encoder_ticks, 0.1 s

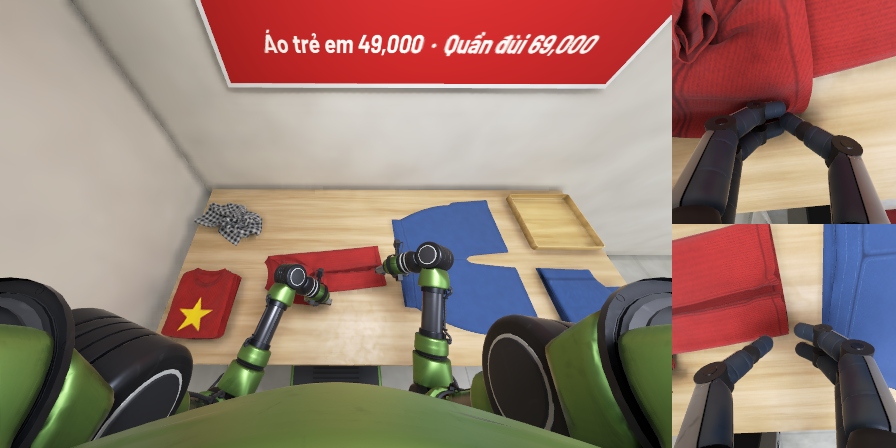R joints 9 -16 124 42 -102 88, 387 -191 909, 18 0 -98, 1 -100 0, 22, tips 0 -20 146, 12 19 147, -12 19 147. L joints -19 -18 111 40 -89 94, 309 65 814, 0 0 -100, -27 -96 0, 0, tips 0 4 140, 12 -7 143, -12 -5 144. Torso joints 686. Base. Head 0 57. Camera 100 0 1678, 54 0 -84, 0 -100 0
2147,1866,3463,2527,889,3054,22,0,-20,146,12,19,147,-12,19,147,1829,1840,3310,2504,1032,3123,0,0,4,140,12,-7,143,-12,-5,144,686,0,0,2048,2048,2700

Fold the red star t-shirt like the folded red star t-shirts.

2147,1866,3464,2527,889,3055,22,0,-20,146,12,19,147,-12,19,147,1838,1838,3340,2504,1016,3147,0,0,-15,129,12,11,135,-12,11,135,685,0,0,2048,2048,2700
